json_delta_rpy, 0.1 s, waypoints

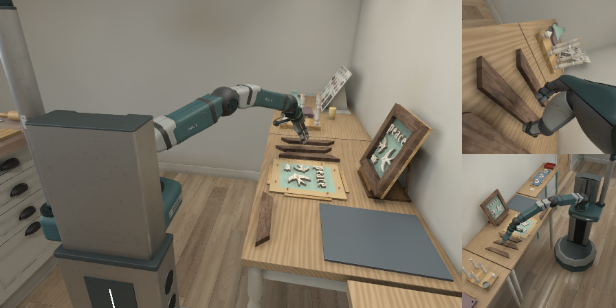R 685 -520 924, -7 -45 -89, 99 -13 -1, 56, tips 15 11 125, 23 82 126, 6 82 125. Base. Camera -615 -383 1432, 89 15 -42, 17 -99 1

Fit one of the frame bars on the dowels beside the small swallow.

{"arm": {"position": {"x": 4.9, "y": 0.8, "z": -25.0}, "grip": 0.59, "thumb": {"thumb_x": 0.2, "thumb_y": -0.3, "thumb_z": 0.0}, "index": {"index_x": 0.0, "index_y": -0.2, "index_z": 0.0}, "middle": {"middle_x": 0.0, "middle_y": 0.2, "middle_z": 0.0}}, "base": {"forward": 0.8, "left": 0.0, "turn_left": 0.0}}
